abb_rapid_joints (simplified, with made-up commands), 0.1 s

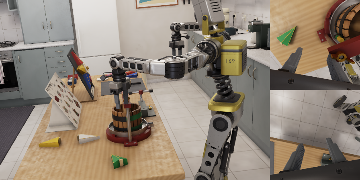R joints 118 71 -107 117 -78 95 -14, 370 -311 292, 0 0 -100, -85 53 0, 52. L joints 123 87 -120 97 -88 93 4, 367 493 241, 0 -1 -100, -9 -100 1, 59. Torso joints 471. Base. Camera -412 1814 776, 45 -84 -29, -89 -45 -8
T_ROB_R: MoveAbsJ [117.9,71.5,-106.9,116.9,-78.0,94.7,-13.7], v10, fine, tool0;
T_ROB_R: g_MoveTo 51.9;
T_ROB_L: MoveAbsJ [123.4,87.4,-120.2,96.6,-87.8,93.1,3.6], v10, fine, tool0;
T_ROB_L: g_MoveTo 58.7;
Set_torso [471.4];
Set_base [0.0,0.0,0.0];

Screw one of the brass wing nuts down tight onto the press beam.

T_ROB_L: MoveAbsJ [121.4,82.7,-120.4,93.0,-86.0,90.6,10.0], v200, fine, tool0;
T_ROB_L: g_MoveTo 58.3;
Set_base [0.2,0.1,0.0];
